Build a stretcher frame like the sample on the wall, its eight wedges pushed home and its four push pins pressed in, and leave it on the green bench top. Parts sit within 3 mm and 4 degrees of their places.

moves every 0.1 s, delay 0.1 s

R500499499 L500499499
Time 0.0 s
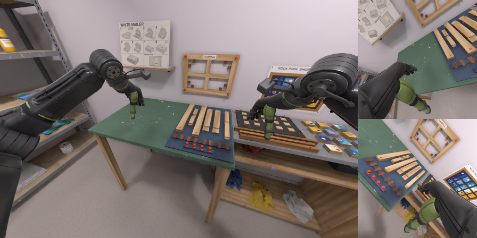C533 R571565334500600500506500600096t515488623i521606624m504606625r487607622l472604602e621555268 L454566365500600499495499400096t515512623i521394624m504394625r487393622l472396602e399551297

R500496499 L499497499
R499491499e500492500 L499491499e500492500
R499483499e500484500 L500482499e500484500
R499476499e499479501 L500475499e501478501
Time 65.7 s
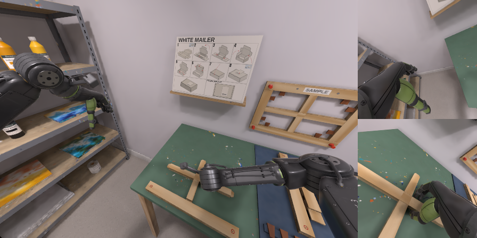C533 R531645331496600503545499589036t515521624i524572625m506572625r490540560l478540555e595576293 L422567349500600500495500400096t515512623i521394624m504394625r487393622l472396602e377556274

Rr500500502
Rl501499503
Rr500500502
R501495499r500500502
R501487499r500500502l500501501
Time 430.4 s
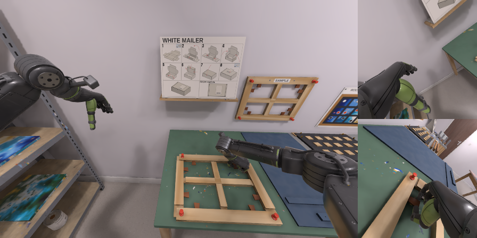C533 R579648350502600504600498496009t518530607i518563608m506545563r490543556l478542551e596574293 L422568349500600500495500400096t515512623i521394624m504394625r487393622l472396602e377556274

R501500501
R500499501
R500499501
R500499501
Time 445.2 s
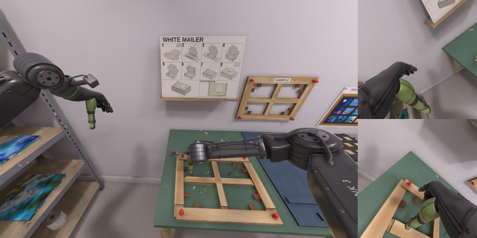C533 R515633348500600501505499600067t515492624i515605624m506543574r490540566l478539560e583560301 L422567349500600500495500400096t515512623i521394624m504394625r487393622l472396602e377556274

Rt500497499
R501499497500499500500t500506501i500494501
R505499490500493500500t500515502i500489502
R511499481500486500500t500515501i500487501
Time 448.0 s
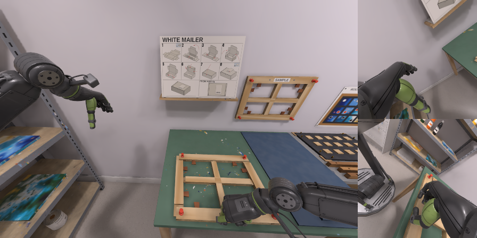C533 R545641288500600501400500505014t517526606i517568608m506543575r490540566l479539560e629562253 L422567350500600500495500400096t515512623i521394624m504394625r487393622l472396602e377556275

R500510499
hold
hold
hold
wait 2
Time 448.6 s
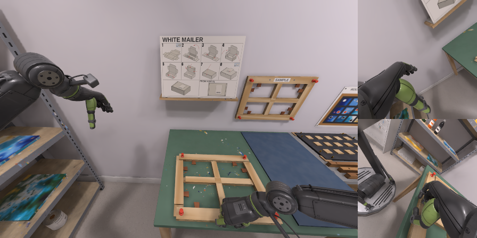C533 R546644288500600501400500504014t517526606i517568608m506543575r490540566l479539560e628564255 L422567350500600500495500400096t515512623i521394624m504394625r487393622l472396602e377556275

hold
hold
hold
R500500499
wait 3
R501508499
R501516500
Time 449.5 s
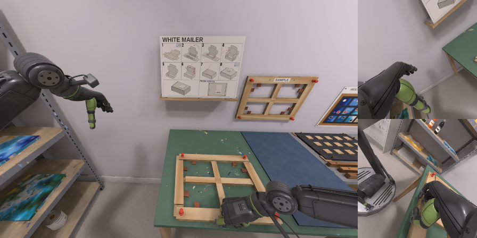C533 R545644288500600501400500505014t517526606i517568608m506543575r490540566l479539560e628564255 L422567350500600500495500400096t515512623i521394624m504394625r487393622l472396602e377556275

R501513503
R501506506
R501501507
R501499508
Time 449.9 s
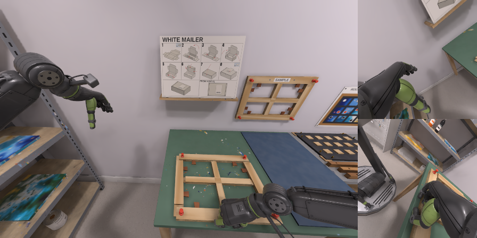C533 R546650289500600501400500504014t517526606i517568608m506543575r490540566l479539560e627566258 L422567350500600500495500400096t515512623i521394624m504394625r487393622l472396602e377556275

R501499508
R501500508
R501500508
R500499508
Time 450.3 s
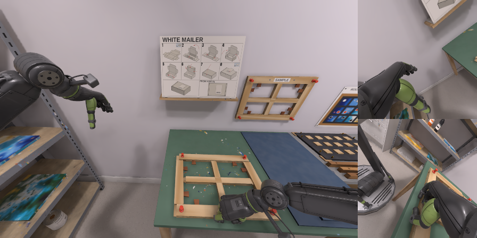C533 R546650293500600501400500505014t518526606i517568608m506543575r490540566l479539560e626566259 L422567350500600500495500400096t515512623i521394624m504394625r487393622l472396602e377556275

R500499505m500501500
hold
R500494498t498500500e501496499
R500488496e502492497
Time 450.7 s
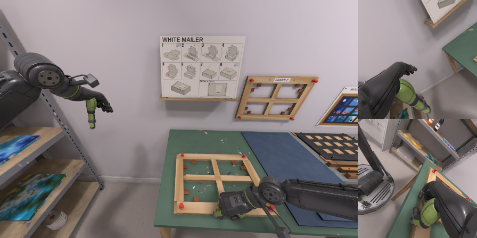C533 R546650295500600501400500505015t518526606i517568608m506544574r490540566l479539560e626566260 L422567350500600500495500400096t515512623i521394624m504394625r487393622l472396602e377556275

R501484496
R501484497
R500490498t501500500
Rm500499500
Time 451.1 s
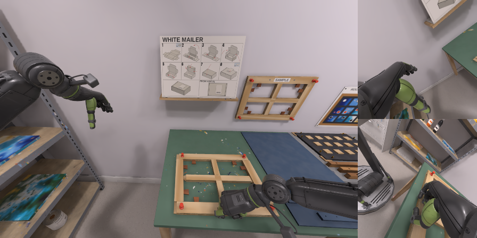C533 R547644294500600501400500505015t516526606i517568608m506544575r490540566l479539560e627563258 L422567350500600500495500400096t515512623i521394624m504394625r487393622l472396602e377556275

R500499500
hold
hold
hold
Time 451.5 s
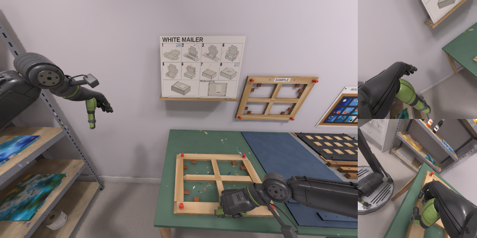C533 R546643294500600501400500505014t517526606i517568608m506543575r490540566l479539560e627563258 L422567350500600500495500400096t515512623i521394624m504394625r487393622l472396602e377556275

R500490499
R501480500500501500500
R508475504500506500500
R517477510500512500500
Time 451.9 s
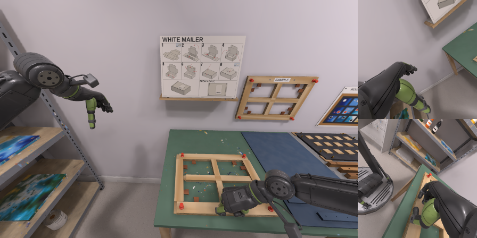C533 R547638294500600501400500506014t517526606i517568608m506543575r490540566l479539560e628562256 L422567350500600500495500400096t515512623i521394624m504394625r487393622l472396602e377556275

R527485517500521500500
R536495524500528500500
R540499527500531500500
R541500527500532499500
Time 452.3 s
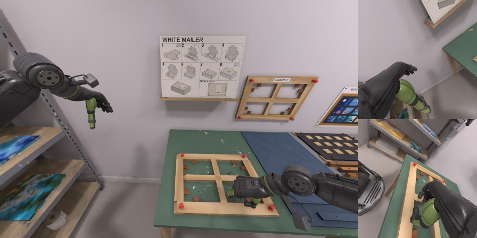C533 R560633303500600501408499539014t517526606i517568608m506543575r490540566l479539560e631561245 L422567350500600500495500400096t515512623i521394624m504394625r487393622l472396602e377556275

R541500527500532499500
R540499527500532500500
R540499527500532500500
R540499527500531499500
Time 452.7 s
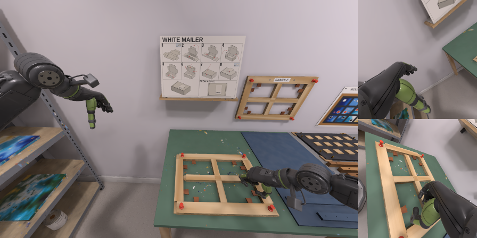C533 R578633315500600500437500578014t517526606i517568608m506543575r490540566l479539560e632562237 L422567350500600500495500400096t515512623i521394624m504394625r487393622l472396602e377556275

R541499526500531499500
R540500526501532499500
R539502526501531499500e500497511
R535505523500528500500e499497515
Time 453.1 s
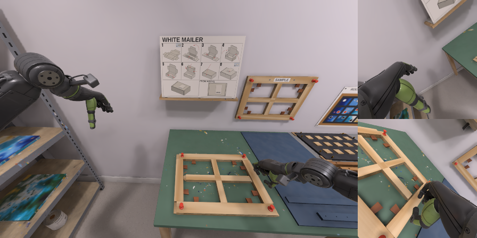C533 R596633327500600500479500598014t517526606i517568608m506543575r490540566l479539560e632562237 L422567350500600500495500400096t515512623i521394624m504394625r487393622l472396602e377556275

R523512516500519500500e498499515
R510521507501509499500e498502513
R503522501501503499500
R500518499
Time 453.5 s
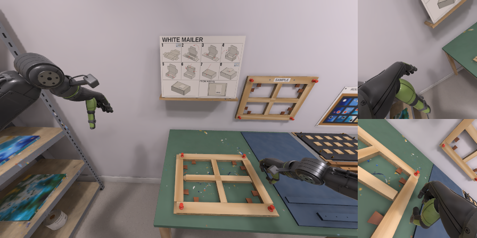C533 R604640333500600501503499600014t517526606i517568608m506543575r490540566l479539560e631561243 L422567350500600500495500400096t515512623i521394624m504394625r487393622l472396602e377556275

R499510499
hold
hold
hold
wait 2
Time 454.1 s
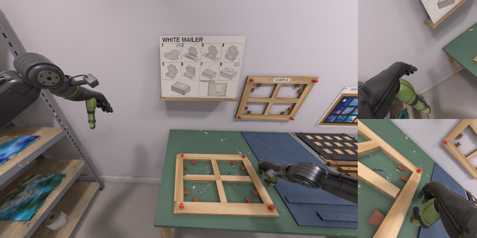C533 R604644333500600501503499600014t517526606i517568608m506543575r490540566l479539560e631562245 L422567350500600500495500400096t515512623i521394624m504394625r487393622l472396602e377556275

R500507499
R499515499
R496513499
R493505499
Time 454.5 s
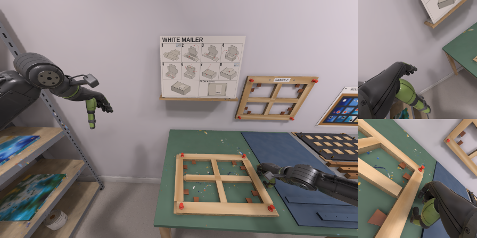C533 R604648333500600501503499600014t517526606i517568608m506543575r490540566l479539560e631563246 L422567350500600500495500400096t515512623i521394624m504394625r487393622l472396602e377556275

R491501499
R491499500
R491499500
R491499499
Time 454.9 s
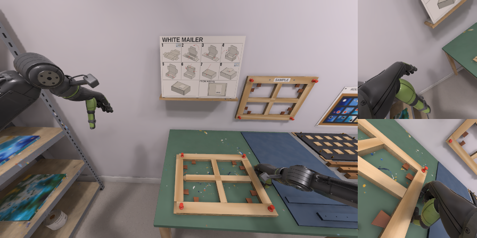C533 R601649333501600501503499600014t517526606i517568608m506543575r490540566l479539560e630564248 L422567350500600500495500400096t515512623i521394624m504394625r487393622l472396602e377556275

R491499499
R492499499
hold
R497498499
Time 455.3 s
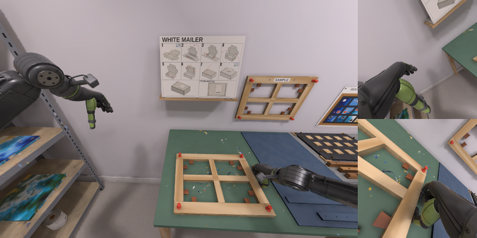C533 R597649333500600501503499600014t517526606i517568608m506543575r490540566l479539560e630564249 L422567350500600500495500400096t515512623i521394624m504394625r487393622l472396602e377556275

R500493499
R502487499t501499500
R503484500500500500500
R502484499
